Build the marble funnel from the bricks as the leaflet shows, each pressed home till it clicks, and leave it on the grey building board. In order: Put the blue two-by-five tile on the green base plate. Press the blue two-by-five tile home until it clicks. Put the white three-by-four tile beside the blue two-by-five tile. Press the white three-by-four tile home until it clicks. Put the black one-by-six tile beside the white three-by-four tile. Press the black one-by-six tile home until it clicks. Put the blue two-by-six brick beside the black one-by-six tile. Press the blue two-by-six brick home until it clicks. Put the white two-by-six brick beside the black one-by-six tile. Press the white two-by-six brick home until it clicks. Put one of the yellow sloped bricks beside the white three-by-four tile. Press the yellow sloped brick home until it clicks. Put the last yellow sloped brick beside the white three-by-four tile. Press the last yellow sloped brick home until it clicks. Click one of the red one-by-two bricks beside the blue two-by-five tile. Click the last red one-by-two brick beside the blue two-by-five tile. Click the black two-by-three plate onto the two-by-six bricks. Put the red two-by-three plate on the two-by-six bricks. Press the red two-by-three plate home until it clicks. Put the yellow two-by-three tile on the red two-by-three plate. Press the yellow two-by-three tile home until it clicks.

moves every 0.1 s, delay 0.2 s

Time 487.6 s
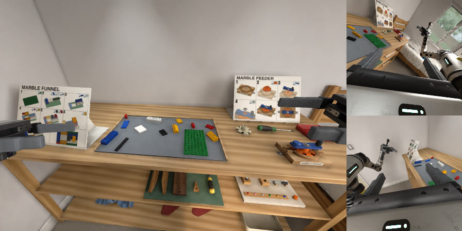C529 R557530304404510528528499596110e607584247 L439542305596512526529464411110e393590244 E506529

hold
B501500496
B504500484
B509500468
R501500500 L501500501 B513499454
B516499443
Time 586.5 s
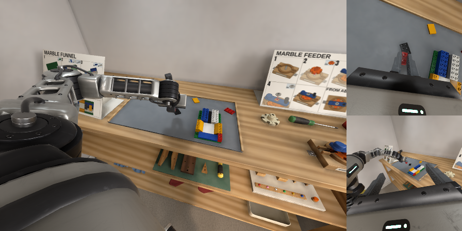C540 R592526255440510579580499560110e597579179 L507591365512574566598500483014e429544334 E543540

L538501454499506500500
L528504466500505500500
L517507479
L508508490
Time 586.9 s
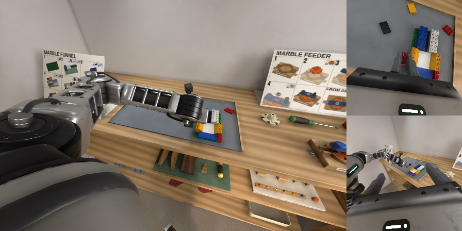C540 R592526255440510579580499560110e597579179 L521591348517574565597500475014e446551338 E543540

L502507497
L500505500
hold
hold
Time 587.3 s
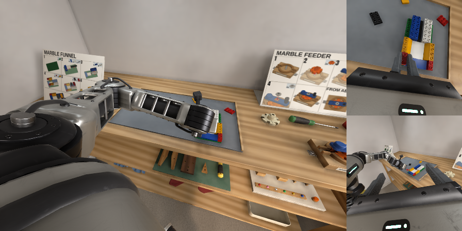C540 R592526255440510579580499560110e597579179 L524594344517574565597500474014e449553338 E543540

hold
hold
L499503500500501500500
L499506500
L499508500
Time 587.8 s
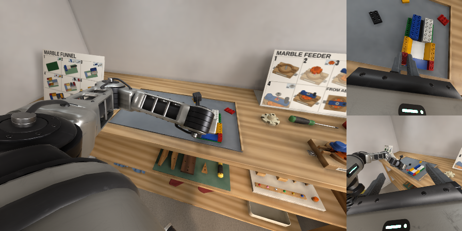C540 R592526255440510579580499560110e597579179 L524595344518574565596500473014e448553338 E543540

L500510500
L500510500
L500509500
L500507500
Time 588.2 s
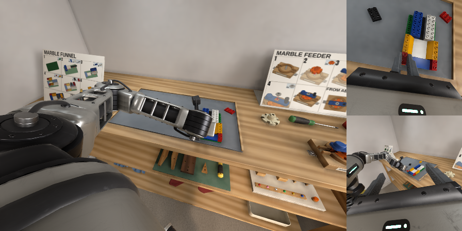C540 R592526255440510579580499560110e597579179 L524599344518574565596500473014e448555337 E543540

L500505500
L502503500
L503503501
L502505501499500500500
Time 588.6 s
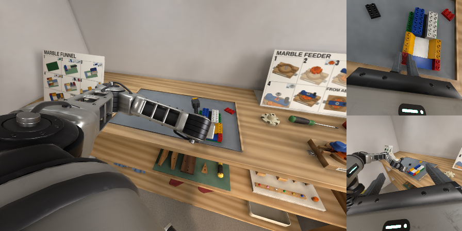C540 R592526255440510579580499560110e597579180 L524601344518574565596500473014e448556337 E543540

L500505501
L500507501499501500500
L499507500499501501500
hold
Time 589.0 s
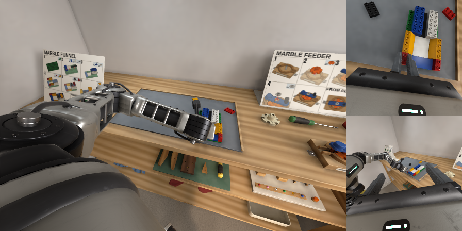C540 R592526255440510579580499560110e597579180 L524602344518574564596500473014e448556337 E543540

L499508500498500501500
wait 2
L500504500499500501500
L500501500500500500510
L500500500500500500506
hold
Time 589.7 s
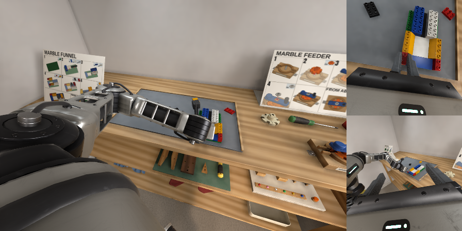C540 R592526255440510579580499560110e597579180 L524602344518574565596500473014e448556337 E543540

hold
L500498500
L500489500
L499480503500502500507e496488503
